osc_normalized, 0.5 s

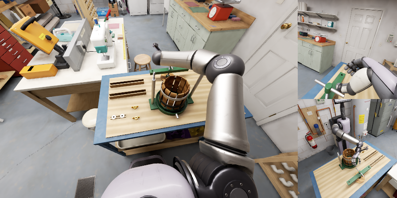R 677 -271 1090, 64 -22 -73, -3 -96 26, 40, tips 12 14 104, 18 66 105, 3 66 105, -10 67 102. Base. Head -10 56. Camera 122 -14 1488, 55 -10 -83, -17 -98 0

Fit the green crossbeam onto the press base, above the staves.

[0.196, -0.025, -0.258, -0.001, 0.008, 0.004, -0.04, 0.000, 0.000, 0.000, 0.000, 0.000, 0.000, 0.000, 0.000, 0.000, 0.000, 0.000, 0.000, 0.000, 0.000, 0.000, 0.000, 0.000]
